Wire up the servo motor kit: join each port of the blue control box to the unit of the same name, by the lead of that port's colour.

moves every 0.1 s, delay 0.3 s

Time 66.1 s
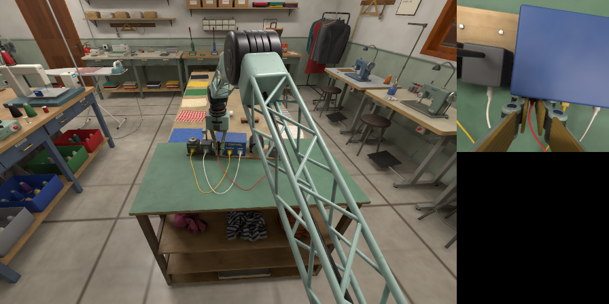C536 R485662482500600500600500492023e513520383

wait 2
R500494496
R500486492500500500540
R499472483500500500540
R498461477500500500540
R497454470500500500533
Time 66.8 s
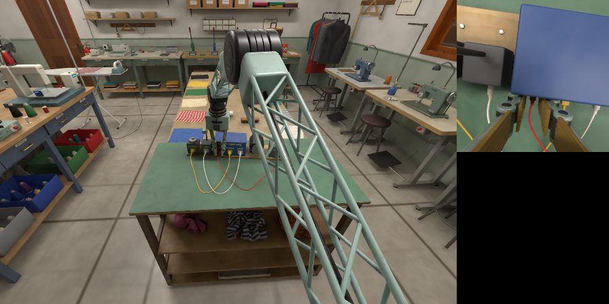C536 R485660480500600500600500492025e513517381

R497454467
R498457466
R498459469
R499469477
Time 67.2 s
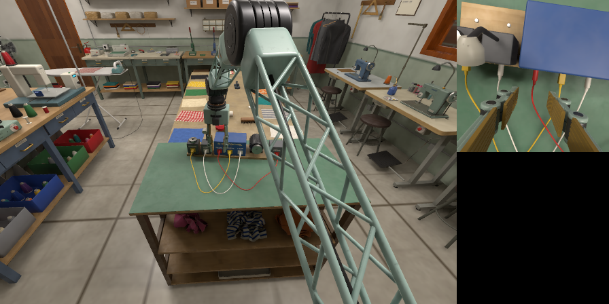C536 R484645470499600502600501492070e514499369

R499481485
R499493494
R499497498
hold
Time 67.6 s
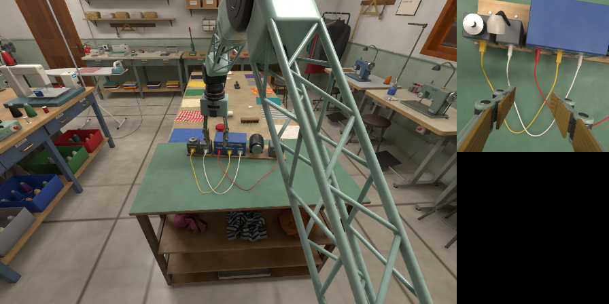C536 R484629458499600502600501492070e515487358

hold
hold
hold
hold
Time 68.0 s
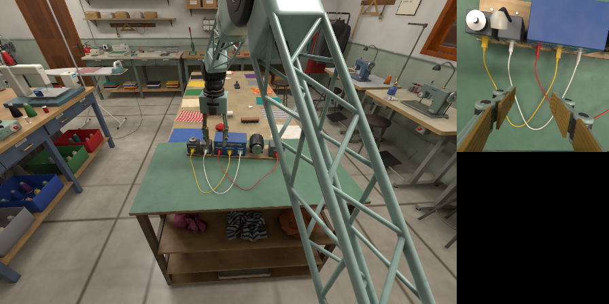C536 R483629458500600501600500492070e515487359

hold
hold
hold
hold
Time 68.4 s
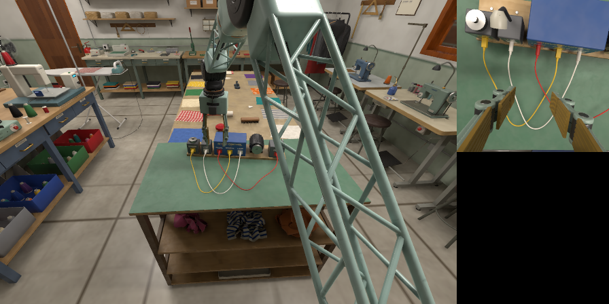C536 R483629458500600500600500492070e515488359

hold
hold
hold
hold
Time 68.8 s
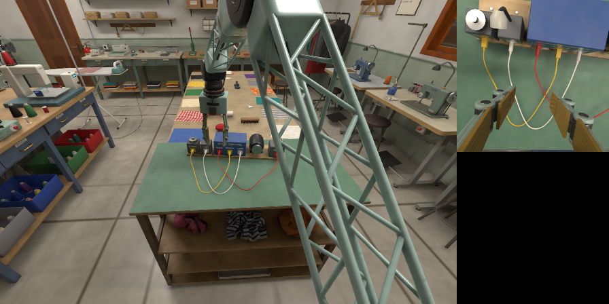C536 R483629458500600500600500492070e515488359

hold
hold
hold
hold
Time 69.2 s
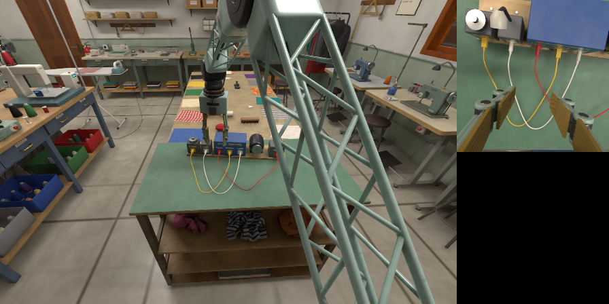C536 R483629458500600500600500492070e515488359

done
